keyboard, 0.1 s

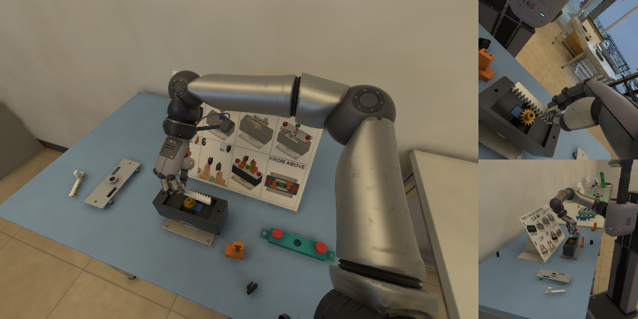R -127 385 259, -1 100 -3, -41 -3 -91, 3, tips 12 33 104, 20 48 105, 5 49 105, -9 36 46. Base. Head -20 49. Camera 538, 0 75 66, 100 0 0

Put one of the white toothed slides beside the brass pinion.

> a4 f7 s1 q1 x3
